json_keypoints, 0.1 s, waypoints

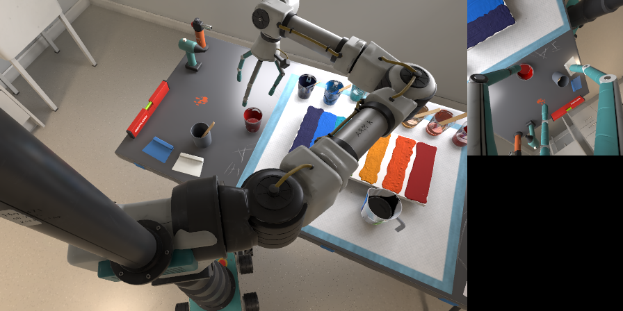R 520 -255 293, -12 27 -96, 3 96 27, 120, tips 0 -66 200, 58 34 200, -58 34 200. Base. Camera -122 -148 1082, 46 -2 -89, -13 -99 -5
{"arm": {"points": [534.2, -287.5, 408.0, 517.8, -323.0, 274.6, 522.1, -187.9, 311.8], "thumb": [0.0, -65.5, 199.8], "index": [58.0, 33.5, 199.8], "middle": [-58.0, 33.5, 199.8]}, "base": [0.0, 0.0, 0.000]}

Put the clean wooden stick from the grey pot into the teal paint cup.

{"arm": {"points": [562.3, -249.2, 329.8, 534.9, -239.8, 202.0, 542.8, -146.7, 250.6], "thumb": [0.0, -47.0, 199.8], "index": [41.7, 24.5, 199.8], "middle": [-41.7, 24.5, 199.8]}, "base": [-0.1, 0.2, 0.000]}
